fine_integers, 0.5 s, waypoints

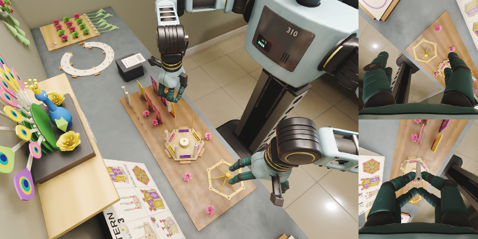R 488 -72 264, 0 0 -100, -93 -37 -1, 6, tips 18 -11 130, 19 12 130, -19 5 128, -19 -7 128. L 441 294 249, 0 0 -100, 74 -67 0, 112, tips 19 66 131, 19 -66 131, -19 -66 131, -19 66 131. Base. Camera 709 322 789, -30 -47 -83, -85 53 0
48817,-7194,26417,-25975,17592,-48,621,1847,-1055,12992,1857,1185,13017,-1857,501,12801,-1857,-747,12814,44146,29364,24944,28696,12684,28,11170,1857,6610,13104,1857,-6606,13105,-1857,-6606,13105,-1857,6613,13102,0,0,0

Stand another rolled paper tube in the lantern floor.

47756,-5243,26022,-25988,17602,59,0,1846,-375,12710,1857,91,12533,-1857,-44,12573,-1857,-192,12559,44153,29374,24938,28696,12686,32,11170,1857,6610,13105,1857,-6606,13105,-1857,-6606,13105,-1857,6613,13102,-2,1,1
